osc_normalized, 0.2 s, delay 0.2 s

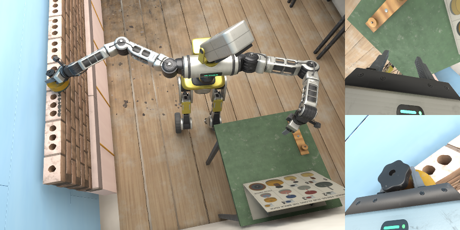R 23 -929 260, -1 -91 -41, -93 16 -32, 40. L 401 398 202, 0 0 -100, 74 -67 -1, 72. Base. Camera 783 -216 1401, -39 -1 -92, 6 100 -3

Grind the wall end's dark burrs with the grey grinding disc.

[0.022, -0.174, -0.005, 0.000, 0.000, 0.000, 0.45, 0.000, 0.000, 0.000, 0.000, 0.000, 0.000, -0.31, 0.000, 0.002, 0.000]
